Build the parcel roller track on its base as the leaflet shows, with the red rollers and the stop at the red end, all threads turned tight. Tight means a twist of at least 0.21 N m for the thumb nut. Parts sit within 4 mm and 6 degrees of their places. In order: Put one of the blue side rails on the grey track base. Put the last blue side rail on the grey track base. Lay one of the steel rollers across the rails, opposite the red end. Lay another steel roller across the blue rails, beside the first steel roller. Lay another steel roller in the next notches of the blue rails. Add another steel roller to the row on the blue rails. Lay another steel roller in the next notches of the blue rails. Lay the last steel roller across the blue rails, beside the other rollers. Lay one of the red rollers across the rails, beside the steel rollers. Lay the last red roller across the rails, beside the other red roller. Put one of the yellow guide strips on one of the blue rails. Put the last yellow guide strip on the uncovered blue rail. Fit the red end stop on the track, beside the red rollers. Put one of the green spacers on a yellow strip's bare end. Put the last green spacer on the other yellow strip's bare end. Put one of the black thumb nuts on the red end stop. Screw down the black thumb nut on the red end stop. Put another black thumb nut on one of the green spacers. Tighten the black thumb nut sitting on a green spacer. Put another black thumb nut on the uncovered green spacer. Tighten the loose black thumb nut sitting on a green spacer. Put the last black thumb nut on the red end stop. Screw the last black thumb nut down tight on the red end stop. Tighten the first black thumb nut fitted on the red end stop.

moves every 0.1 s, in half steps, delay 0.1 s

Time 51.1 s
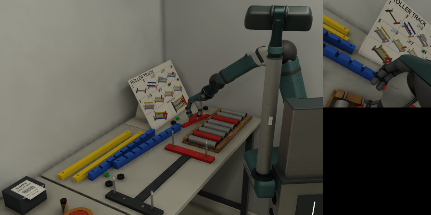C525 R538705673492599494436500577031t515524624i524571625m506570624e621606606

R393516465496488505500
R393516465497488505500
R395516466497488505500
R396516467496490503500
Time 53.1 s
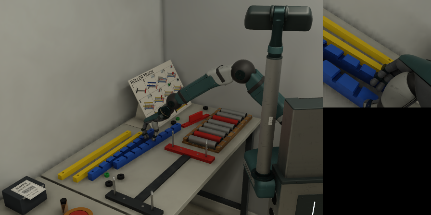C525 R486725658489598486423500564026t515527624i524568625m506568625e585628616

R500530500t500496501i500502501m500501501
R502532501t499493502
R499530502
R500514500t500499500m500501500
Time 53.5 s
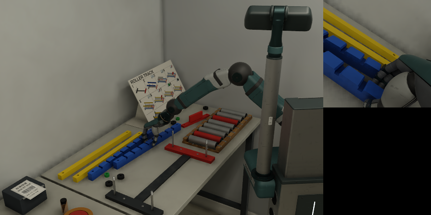C525 R486732658489598486423500564027t515526624i524568625m506568625e582631617

hold
hold
Rt500506500i500494500m500495500
Rt500505500m500495500
Rt500505500i500494500m500495500
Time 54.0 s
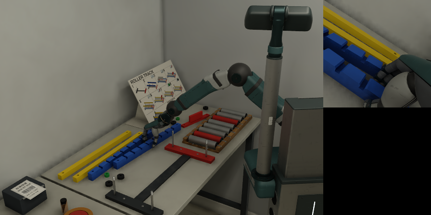C525 R486733658488598486423500564023t515528624i524566626m506566625e582632617

Rt500501500i500499500m500499500
Rt501512497i499494498m500495498
Rt502524492i498488496m499489495
Rt503531487i498484494m499486493
hold
Ri498484495m500485494
Ri497484494
Rt503530488m499485494
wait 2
Rt505530488
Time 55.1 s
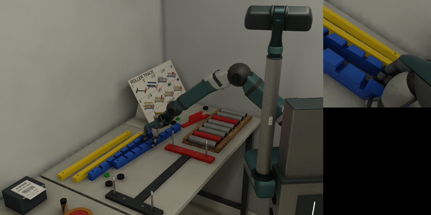C525 R486733658488598486423500564018t515530624i523563625m506563625e582632617

hold
Rt506530488
hold
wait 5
R502484501
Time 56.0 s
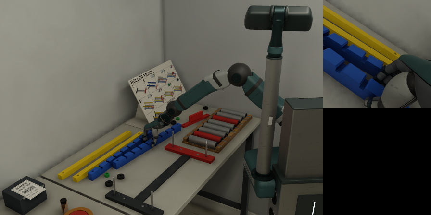C525 R486733657488598486423500564018t516530624i523563625m506563625e581632617

R502468501
R501446503
R501430503
R500416500
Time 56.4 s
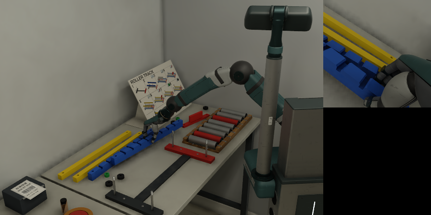C525 R486725658489598486423500564018t517530624i523563625m506563625e584629616

R500414500
R500418500
R502422501
R503434499
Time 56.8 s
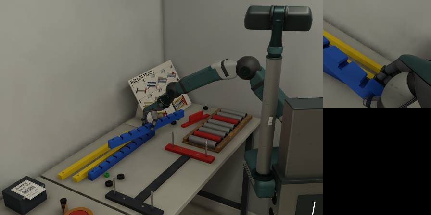C525 R486707658488598486423500564018t518530624i523564625m506562625e589623613

R501448498
R500470500
hold
hold
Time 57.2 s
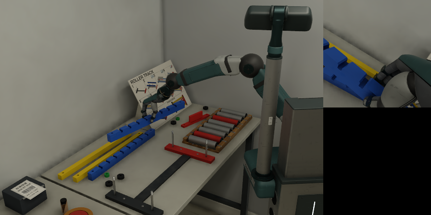C525 R486699658489598486423500564018t518530624i523564625m506562625e592621612

hold
B500500496
B500500485
B500500469
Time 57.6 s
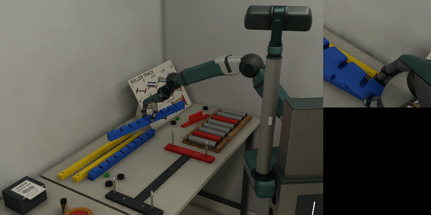C525 R486699659488598486424500565018t518530624i523564625m506562625e592621612

R503496504 B500500454
B500500442
B500500435
B500500432
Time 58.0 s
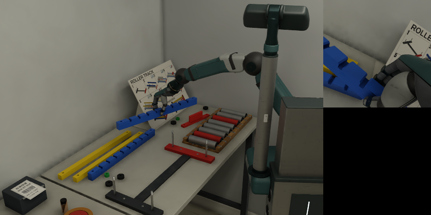C525 R501699681487598488434500575018t518530624i523564625m506562625e597621618

R502496501 B500500433
B500500438
B500500447
R501496498 B500500459
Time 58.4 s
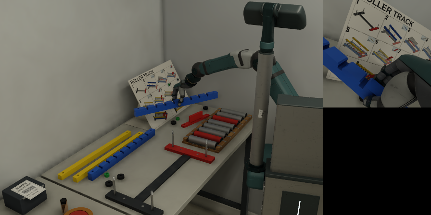C525 R525699707484598491451500587018t518530624i523564625m506562625e607621626

R499496497 B500500474
R499496497 B499500489
R499496497 B491500499
R499496497 B476500501
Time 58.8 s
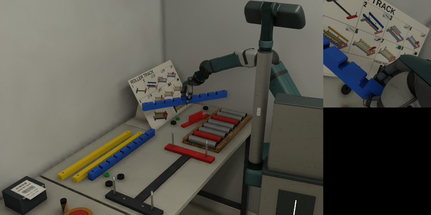C525 R534699713484598492457500590018t518530624i523564625m506562625e612621628

B461500500
B452500500
B450500499
B454500499
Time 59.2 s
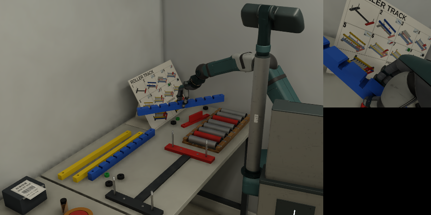C525 R527699697484598492456500590018t518530624i523564625m506562625e606621614

B466500499
B482500500
B495500505
B501500518
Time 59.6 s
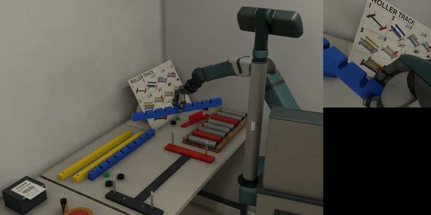C525 R522699685484598492457500590018t518530624i523564625m506562625e600621600

R499496497 B501500535
B500500550
R497496496 B500500560
B500500565
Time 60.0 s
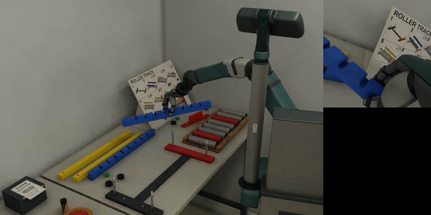C525 R506699672485598490446500584018t518530624i523564625m506562625e595621598

R501496498 B500500565
B500500558
B500500546
B500500532
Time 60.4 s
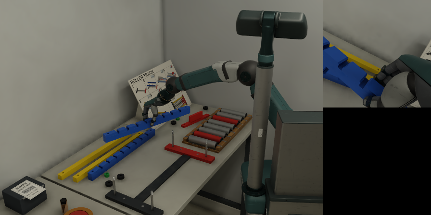C525 R485699647487598487431500573018t518530624i523564625m506562625e586621590

R502496501 B500500515
R503496504
hold
hold
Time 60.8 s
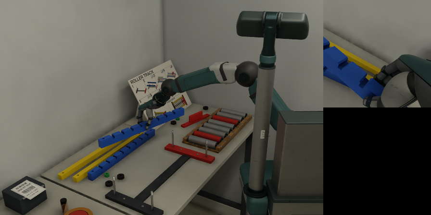C525 R481699642488598487428500570018t518530624i523564625m506562625e583621588

hold
R510486489
R519476474500498500500
R534482447500494500500
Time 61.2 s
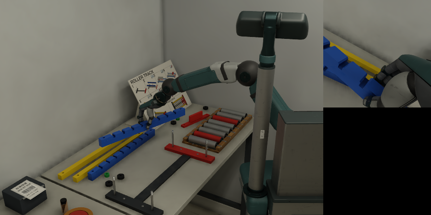C525 R482698640487598487428500570018t518530624i523564625m506562625e584620587

R548494427500492500500
R555500417500492500500
R556502414500490500500
R556506409500488500500
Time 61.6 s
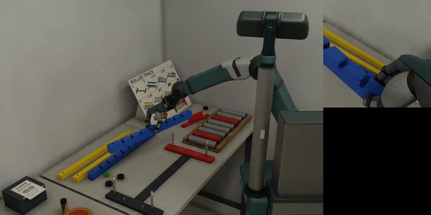C525 R492697625488598487425499566018t518530624i523564625m506562625e594612579

R557506407500488500500
R559506408498488499500
R556506409498488499500
R555506411500486500500
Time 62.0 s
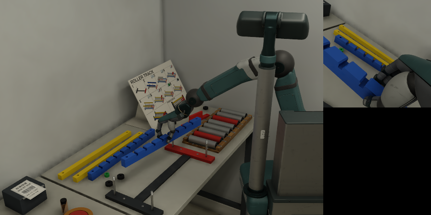C525 R505699605488598486419499559018t518530624i523564625m506562625e606606570

R551506416500486500500
R548508421498486499500
R543510427498486499500
R534514441498488499500
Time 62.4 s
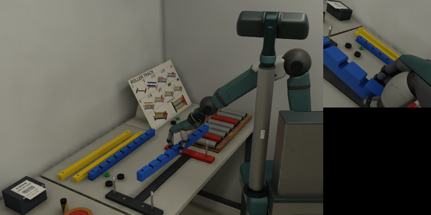C525 R516702588489598485413498550018t518530624i523564625m506562625e618603564

R522516457498492499500
R511510476
hold
hold
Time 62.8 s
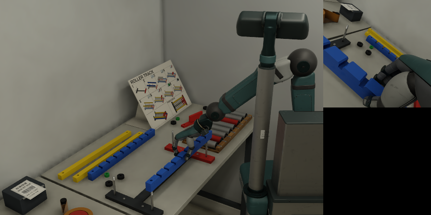C525 R521705580490598484411499546018t518530624i523564625m506562625e623602562

R499496497
hold
hold
hold
hold
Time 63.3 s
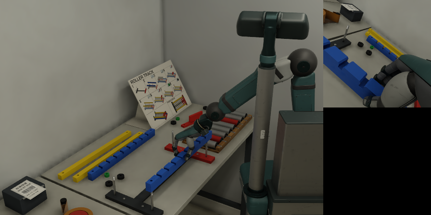C525 R520704580490598484411499546018t518530624i523564625m506562625e623602562

hold
R501500498500498500500
R499504497
R498506499501498498500
R500508500
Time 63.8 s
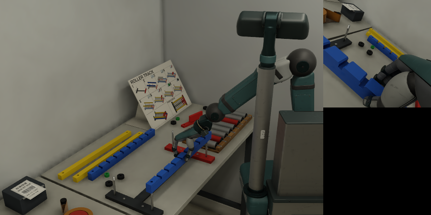C525 R520706580491598484411499545018t518530624i523564625m506562625e622602562

R500510500
R500510500
R502506501
hold
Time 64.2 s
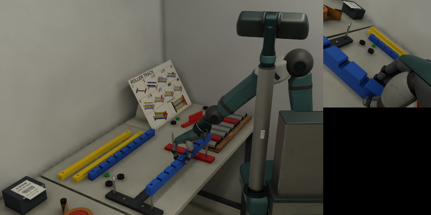C525 R520708580492598484410499544018t518530624i523564625m506562625e620603563

hold
hold
R499504502
R497510505501500503500
R500508504
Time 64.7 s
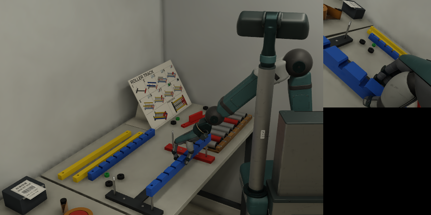C525 R520709580491598484410499545018t518530624i523564625m506562625e619603563

R502504501
R503502495
R502500490498500499500
R502500492
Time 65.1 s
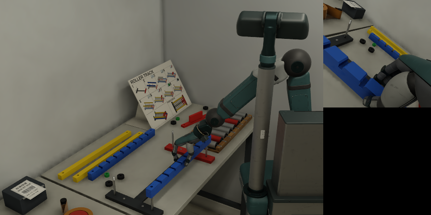C525 R520711580491598484410498544018t518530624i523564625m506562625e618603563

R502500496
R501500503
R499500506
R498500504
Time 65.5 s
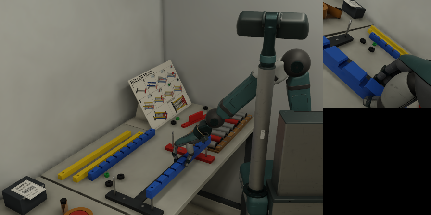C525 R520711580491598484411499545018t518530624i523564625m506562625e618603563

R502500501
R503500499
R502502496
hold
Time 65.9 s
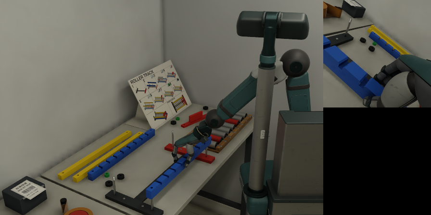C525 R520712580491598484411499545018t518530624i523564625m506562625e617603563

hold
hold
R500514500
R500530500
R500540500
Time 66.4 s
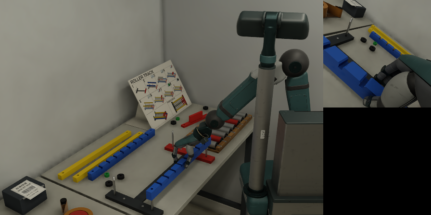C525 R520714580491598484411499545018t518530624i523564625m506562625e615603564

R502540501
R503540499
R500538500
R500532500
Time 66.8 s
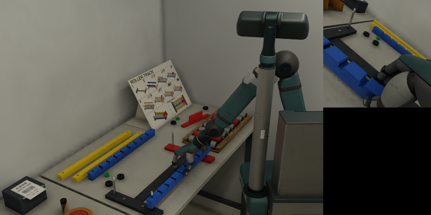C525 R520723580491598484411499545018t518530624i523564625m506562625e608605565

R500522500
R501516498499500497500
R501512498
hold
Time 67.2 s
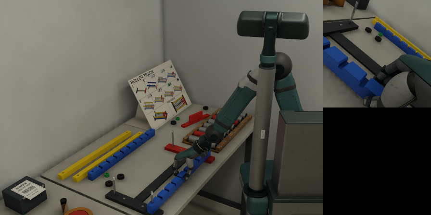C525 R520729580492598484411500545018t518530624i523563625m506562625e603606567

hold
R500502500t502523492i499488496m500490496
Rt501508498i500496499m500497499
Rt500499500i500501500m500501500
